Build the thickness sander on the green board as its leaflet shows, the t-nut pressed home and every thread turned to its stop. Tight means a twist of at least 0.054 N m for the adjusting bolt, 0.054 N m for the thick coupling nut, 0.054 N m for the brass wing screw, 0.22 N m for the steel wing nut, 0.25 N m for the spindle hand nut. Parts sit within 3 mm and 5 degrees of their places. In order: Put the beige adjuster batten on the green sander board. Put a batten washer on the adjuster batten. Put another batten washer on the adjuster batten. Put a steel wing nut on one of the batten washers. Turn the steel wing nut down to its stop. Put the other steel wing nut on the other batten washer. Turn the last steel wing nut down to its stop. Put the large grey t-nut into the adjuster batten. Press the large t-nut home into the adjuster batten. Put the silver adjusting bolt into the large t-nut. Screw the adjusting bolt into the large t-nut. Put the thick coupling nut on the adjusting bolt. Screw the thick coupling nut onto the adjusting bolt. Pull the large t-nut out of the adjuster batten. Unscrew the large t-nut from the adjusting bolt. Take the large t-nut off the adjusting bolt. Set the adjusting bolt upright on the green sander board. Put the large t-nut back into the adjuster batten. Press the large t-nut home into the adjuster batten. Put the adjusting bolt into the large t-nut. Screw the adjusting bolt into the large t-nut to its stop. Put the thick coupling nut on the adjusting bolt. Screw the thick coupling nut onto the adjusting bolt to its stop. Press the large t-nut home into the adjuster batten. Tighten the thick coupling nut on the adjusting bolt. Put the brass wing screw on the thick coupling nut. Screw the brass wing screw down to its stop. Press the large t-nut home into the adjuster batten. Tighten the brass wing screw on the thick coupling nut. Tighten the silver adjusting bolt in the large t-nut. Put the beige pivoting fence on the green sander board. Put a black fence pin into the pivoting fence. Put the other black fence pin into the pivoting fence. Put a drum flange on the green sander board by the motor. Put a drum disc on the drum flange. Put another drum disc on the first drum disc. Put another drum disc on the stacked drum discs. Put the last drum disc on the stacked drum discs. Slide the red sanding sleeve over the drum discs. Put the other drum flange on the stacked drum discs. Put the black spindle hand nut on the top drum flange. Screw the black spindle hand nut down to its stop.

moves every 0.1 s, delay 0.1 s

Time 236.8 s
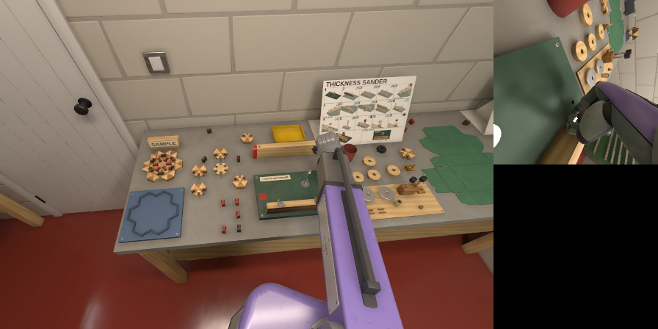C552 R581694362488584447598519508000t515535621i516562622m506534582r492530574l483531566e557640359

R493501498509499454500t501508497i501491498m500499496r500499496l501499496
R494501499507498463500m501499496r500499496l500499496
R497501500504499481500t502510497i502488497m501499496r500499496
R500500499501500494500i502487497m500499496r500499496l500500498
R500499499500500499500i502488497m500500496r500500496l500501498
